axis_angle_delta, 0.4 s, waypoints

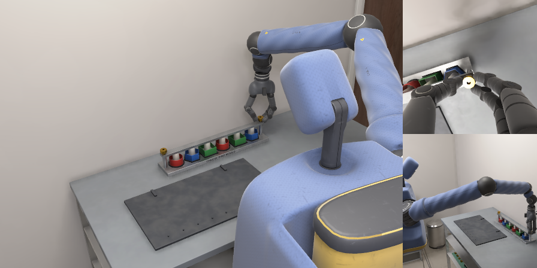R 956 -329 906, 0 1 -100, -23 -97 -1, 18, tips 0 -26 176, 15 17 177, -15 12 178. Base. Camera -562 487 1822, 82 -29 -50, -36 -93 -6

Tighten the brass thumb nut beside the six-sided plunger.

rotation: 0.00 0.01 -1.00 43.4; gripper: 0.3; thumb: 0.0 1.0 -0.3; index: 0.0 -0.6 -0.2; middle: 0.0 -0.5 -0.2
base: 0.0 0.0 0.0
